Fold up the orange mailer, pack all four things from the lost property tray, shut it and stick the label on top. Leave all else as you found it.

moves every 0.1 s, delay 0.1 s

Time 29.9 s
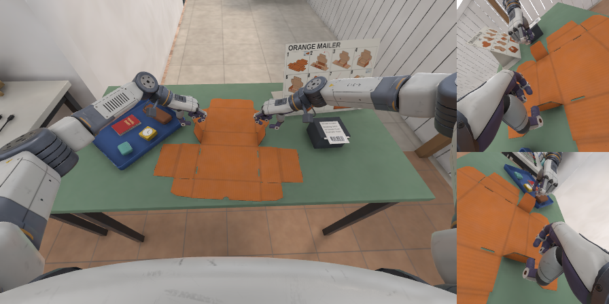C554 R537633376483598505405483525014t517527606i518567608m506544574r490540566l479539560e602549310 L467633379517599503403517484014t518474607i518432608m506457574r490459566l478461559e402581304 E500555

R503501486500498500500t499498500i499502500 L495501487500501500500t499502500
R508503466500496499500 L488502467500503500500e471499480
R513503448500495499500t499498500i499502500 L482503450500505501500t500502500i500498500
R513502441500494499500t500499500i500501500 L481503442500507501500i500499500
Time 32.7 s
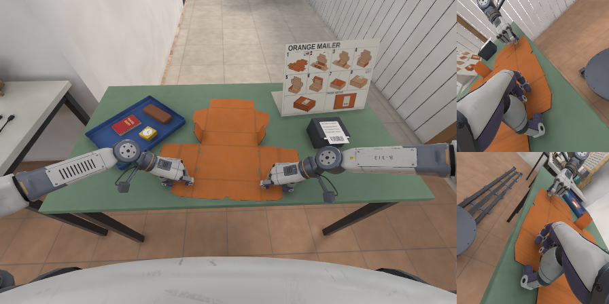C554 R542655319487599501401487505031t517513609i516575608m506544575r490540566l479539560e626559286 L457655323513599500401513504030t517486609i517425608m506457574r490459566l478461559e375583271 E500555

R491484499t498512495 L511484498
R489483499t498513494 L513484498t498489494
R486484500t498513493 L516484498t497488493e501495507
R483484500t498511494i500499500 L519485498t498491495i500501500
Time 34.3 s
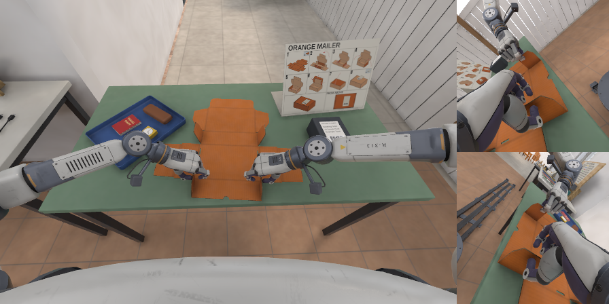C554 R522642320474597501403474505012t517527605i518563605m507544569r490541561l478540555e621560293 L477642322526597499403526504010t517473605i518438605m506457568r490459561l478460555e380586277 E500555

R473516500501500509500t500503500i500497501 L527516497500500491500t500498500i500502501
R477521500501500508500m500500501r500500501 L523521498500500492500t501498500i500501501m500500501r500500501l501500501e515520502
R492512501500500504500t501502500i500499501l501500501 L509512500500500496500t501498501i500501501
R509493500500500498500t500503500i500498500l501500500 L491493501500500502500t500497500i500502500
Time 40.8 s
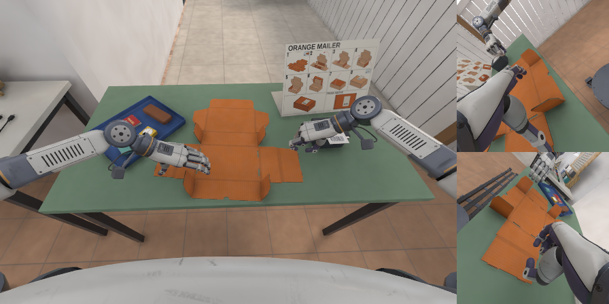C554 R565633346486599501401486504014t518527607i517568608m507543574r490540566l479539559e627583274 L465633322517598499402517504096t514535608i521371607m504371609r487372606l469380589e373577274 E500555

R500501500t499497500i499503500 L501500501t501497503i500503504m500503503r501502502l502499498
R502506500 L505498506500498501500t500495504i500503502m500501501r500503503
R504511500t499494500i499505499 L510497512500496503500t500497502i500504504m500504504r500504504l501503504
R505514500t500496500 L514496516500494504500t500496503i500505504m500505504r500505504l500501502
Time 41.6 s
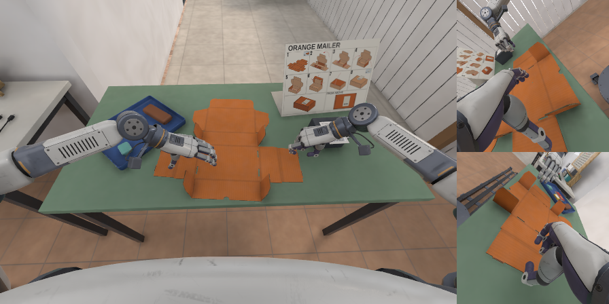C554 R567641346486599501401486504025t517519607i517575608m507543574r490540566l479539559e626586273 L472631331510599500401510494096t515525616i521381616m504380617r488381614l471384593e379578283 E500555

R501531500 L515495517500494504500t500494503i500507504m500511506r500509506l500509507
R500523500 L515496516500494504500t500493503i500506503m500506503r500505503l500504504
L515496517500494504500t500493504i500510506m500505503r500509505l500506504
R500502500 L514496516500494503500t500493504i500504503m500504503r500505503l500505504
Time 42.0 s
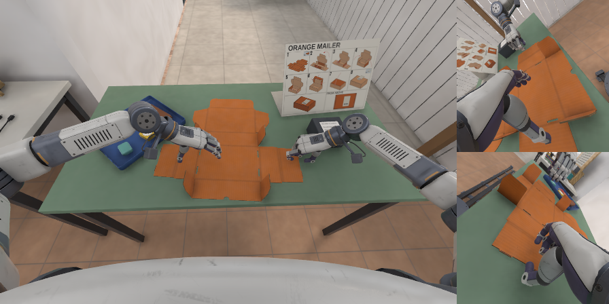C554 R567650346486599501401486504025t517519607i517575608m507543574r490540566l479539559e624589273 L478629337505600500401505485096t515517621i521389621m504389623r488389619l472391599e385578290 E500555

L514496516500495503500i500506503m500505503r500506503e515496518
L513500515500495503500t500495502i500507502m500506501r500505501l501503502
L513506515500496503500t500495501m500506500r500505500l501503502
L511518512500497502500t500496501m500502500l500503502
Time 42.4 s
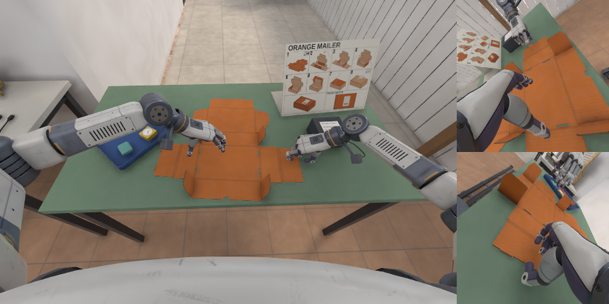C554 R567650346486599501401486504025t517519607i517575608m507543574r490540566l479539559e624589273 L483629343501600500402501479096t515509624i521398625m504397625r488397622l472396603e390577296 E500555

L509529510m500502500
L507536508
L507537508500500500500
L506535507
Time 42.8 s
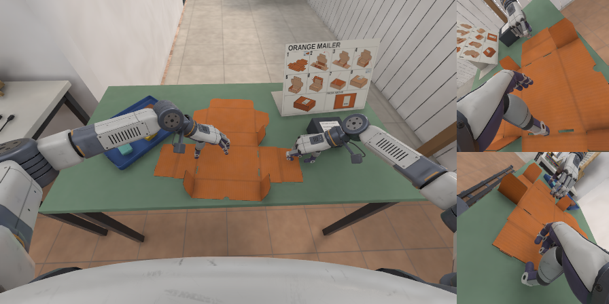C554 R567650346486599501401486504025t517519607i517575608m507543574r490540566l479539559e624589274 L486641347500600500403500478094t515508624i521398625m504398625r488398621l472399604e396583298 E500555

L505532506
L503526504
L501520502
L500517500
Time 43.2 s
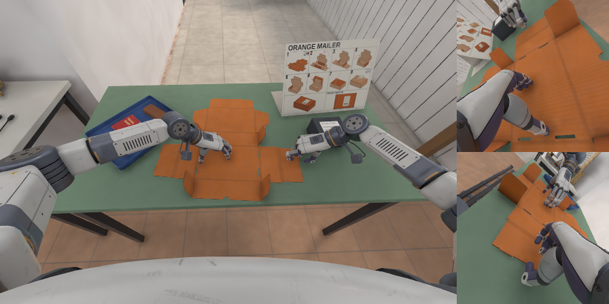C554 R567650346486599501401486504025t517519607i517575608m507543574r490540566l479539559e624589273 L488652349500600500402500478094t515508624i521398625m504399625r488398621l472399604e399588298 E500555

L499517499
L498518499
hold
Lm499497502
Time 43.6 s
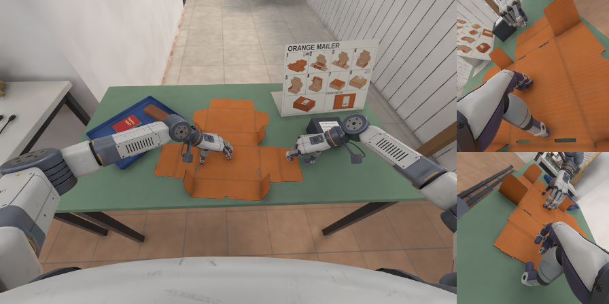C554 R567650347486599501401486504025t517519607i517575608m507543574r490540566l479539559e624590275 L488652350502600502403502478095t515510623i521399625m505401624r488398621l472399604e400589299 E500555

Lm499496502
R500501502 Lt501496501m498495502
Lm498494503
hold
R500502504 Lt501496502m498493503
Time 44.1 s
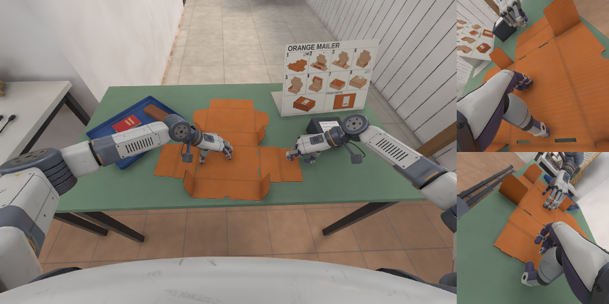C554 R568650347486599501401486504025t517519607i517575608m507543574r490540566l479539559e624590275 L488652350502600502403503478095t515509624i521398625m505401625r488398621l472399604e400589299 E500555

R500502505 Lt501495501
hold
Lt500496501m497492501
L498518499
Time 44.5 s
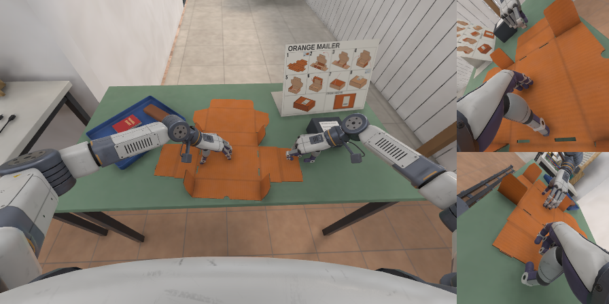C554 R568650347486599501401486504025t517519607i517575608m507543574r490540566l479539559e624590275 L488652350503600503403504478093t515508624i521398625m505400626r488398621l472399604e399589298 E500555

Lm497492501
R500505503 Lm497491501
R499511503 Lt501496501
R498516502
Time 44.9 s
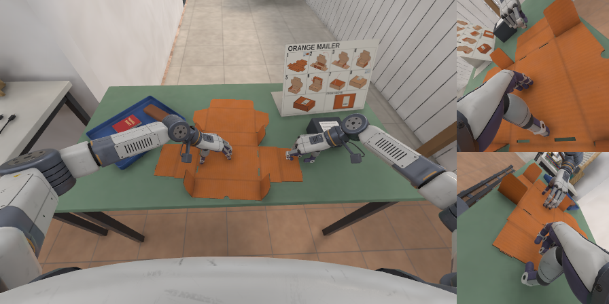C554 R567650347486599501401486504025t517519607i517575608m507543574r490540566l479539559e624590275 L488652350503600502403503478094t515508624i521398625m504400626r488398621l472399604e399589298 E500555

R498519502 Lm497490500
R496517503499500500500
R491511503 Lm497489500
R490505503
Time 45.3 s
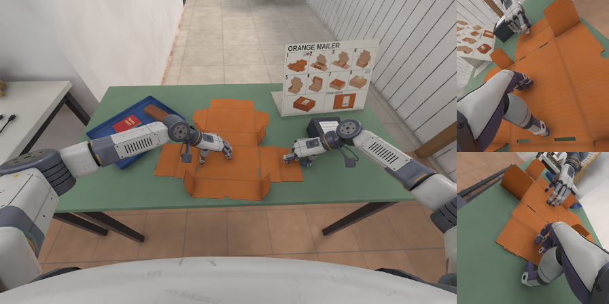C554 R565656347486599501401486504025t517519606i517575608m507543574r490540566l479539559e621593276 L488652350503600502403503478094t515508624i521398625m504400626r488398621l472399604e399589298 E500555

R493503503 Lt502496501
hold
R495501503t499501500 Lm497488499
R495498502 Lt502495501
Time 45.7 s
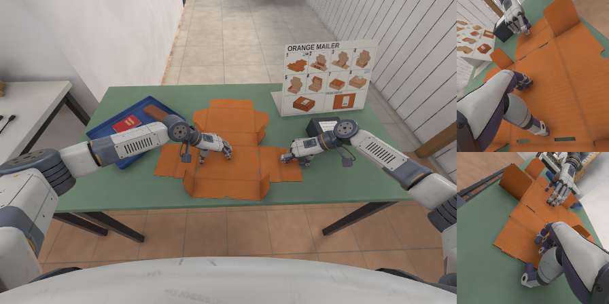C554 R564656348487599501401487504027t517517607i517575608m507543574r490540566l479539559e621593276 L488652350503600503403503478094t515508624i521398625m504400626r488398621l472399604e399589299 E500555

R495495502t499502499
R495492503t499503498
R493489503t499504498
R492488503 Lt501493502m498493501
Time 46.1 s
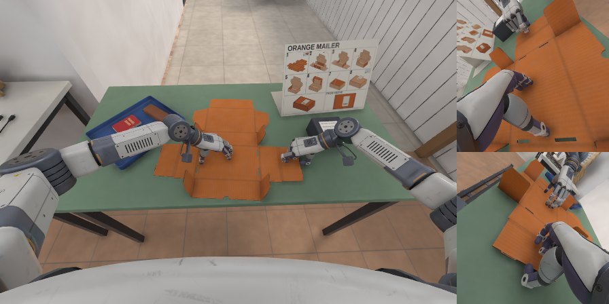C554 R564653347487599501401487504028t516516608i517575608m507543574r490540566l479539559e622592276 L488652350502600502403502478096t515509624i521398625m503395624r488398621l472399604e399589299 E500555

R489487503t500505497
R487486503 Lm498494501
R485486503t500506497e501494504
R483487502t499507497 Lt502493502m499495501
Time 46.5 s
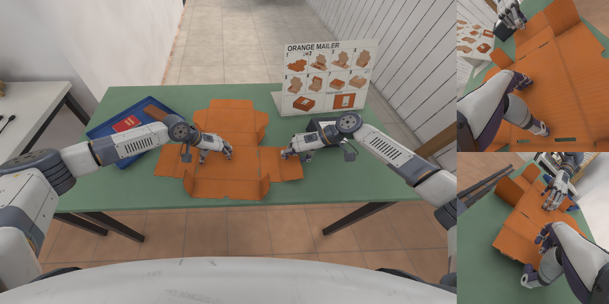C554 R562647348487599501401487505028t517516607i517575608m507543574r490540566l479539559e622590277 L488652350502600502403503478096t515509624i521398625m503396625r488398621l472399604e399589299 E500555

R481489502t499507497
R485493502t498507497 Lt502492502m499496501
R500501501
R515511501 Lm499497501
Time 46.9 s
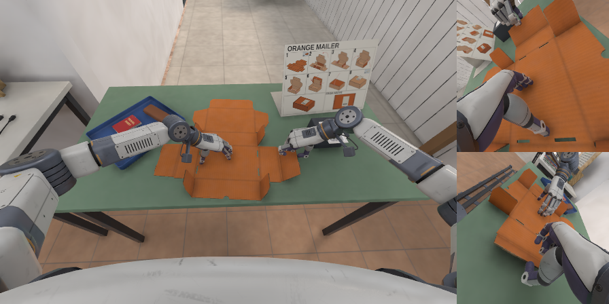C554 R559642348487599501401487504023t517521605i517575608m507543574r490540566l479539559e623588278 L488652351502600502403503478096t515508624i521398625m503395625r488398621l472399604e399589299 E500555

R523521501t500502499 Lm499498501
R521522502t500498501 Lm499499501
R512516502t500496502
Rt500496502 Lm499500502
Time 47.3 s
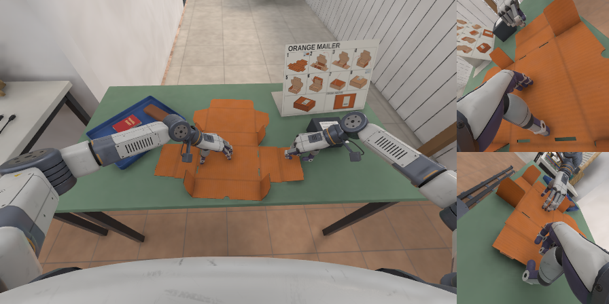C554 R566649347486599501401486504023t516521605i517575608m507543574r490540566l479539559e623590275 L488652350502600502403502478096t515508624i521398625m504395625r488398621l472399604e400589299 E500555

Lm499500502
Lt501492502m499501502
R501502502
Lm499502501
hold
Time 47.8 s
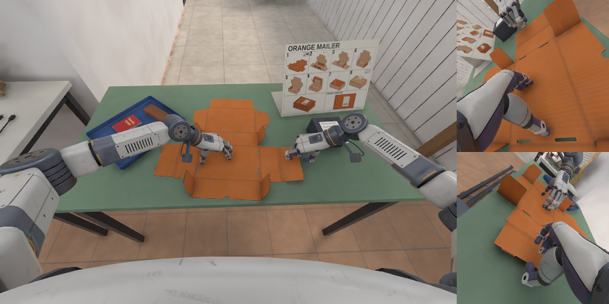C554 R567649347486599501401486504025t516519606i517575608m507543574r490540566l479539559e624590275 L488652350502600502403503478096t515509624i521398625m504396625r488398621l472399604e400589298 E500555

R501502502 Lt501491502m500503501
Lm500503502
hold
R500502503 Lm500504502
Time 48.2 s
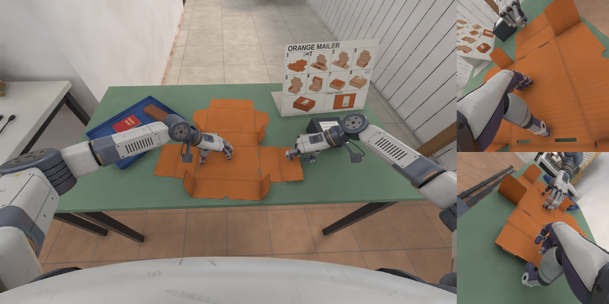C554 R567649347486599501401486504025t516519606i517575608m507543574r490540566l479539559e624590275 L488652350502600502403502478096t515509624i521398625m504396625r488398621l472399604e400589299 E500555

Lt500490502
R500503503 Lm499505502
R500508502 Lt500489502
R500514502 Lm499506503
R500519502 Lm500506503
R500520502 Lt500488503
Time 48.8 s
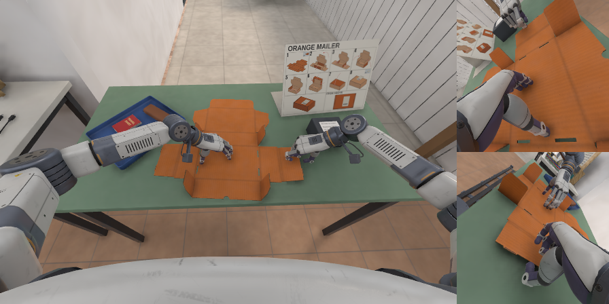C554 R567652347486599501401486504025t516519606i517575608m507543574r490540566l479539559e623591275 L488652350502600502403502478096t515509624i521398625m504396625r488398621l472399604e400589299 E500555

R498516502 Lm500507503
R495508503
R493504503 Lm500507502
R491503503i499500500 Lt500488502m500508502
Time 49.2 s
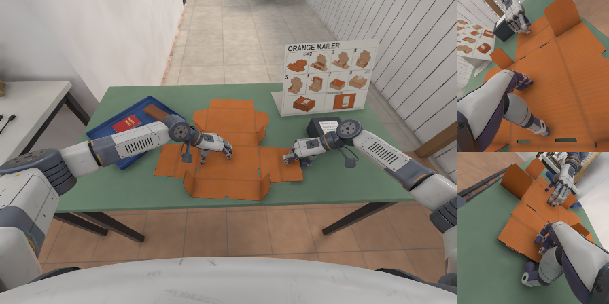C554 R566656347486599501401486504025t516519606i517575608m507543574r490540566l479539559e621593276 L488652350503600503403503478096t515508624i521398625m504396625r488398621l472399604e400589299 E500555

R492498502
R492490502t500500501
R491484503e504492502 Lt500487503m500508502
R492483503 Lm500508502
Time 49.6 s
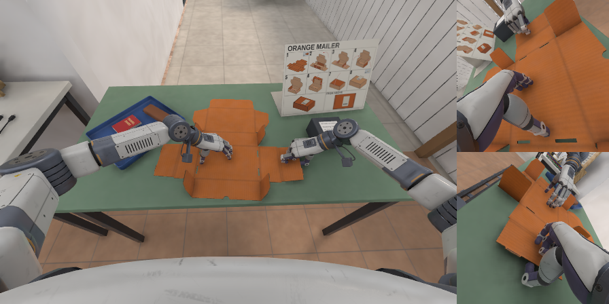C554 R563654347486599501401486504026t516518607i516575608m507543574r490540566l479539559e621592276 L488652350502600502403503478096t515509624i521398625m504397625r488398621l472399604e399589298 E500555

R491484503 Lm500509502
R489486503t500500499i500497500 Lt500487503
R490489503500500503500t500503499i500497499
R492493503500500506500t500508498i501493498m500500497r500500498l500500498 Lt500486503m500510502
